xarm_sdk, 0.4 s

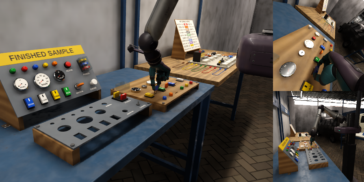R 510 -135 37, 0 0 -100, 0 -100 0, 12, tips 15 28 124, 15 67 125, 6 44 65, -9 40 58, -21 41 53. Base. Camera 58 682 335, 53 -78 -33, -82 -57 4
arm.set_servo_cartesian([509.5, -134.5, 36.8, 179.9, -0.1, 0.0])
arm.set_gripper_position(107)
arm.move_thumb(15.3, 28.4, 123.8)
arm.move_index(14.9, 67.2, 125.2)
arm.move_middle(6.2, 43.7, 65.5)
arm.move_ring(-9.5, 40.5, 58.2)
arm.move_little(-21.4, 40.7, 53.0)
base.move(0.0, 0.0, 0.0)

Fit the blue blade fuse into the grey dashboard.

arm.set_servo_cartesian([522.6, -86.4, 86.0, 179.9, -0.1, 0.0])
arm.set_gripper_position(0)
arm.move_thumb(16.2, 41.3, 120.4)
arm.move_index(17.2, 54.7, 121.6)
arm.move_middle(6.2, 44.7, 63.1)
arm.move_ring(-10.5, 41.6, 56.0)
arm.move_little(-21.3, 41.5, 51.3)
base.move(-0.2, 0.1, 0.0)
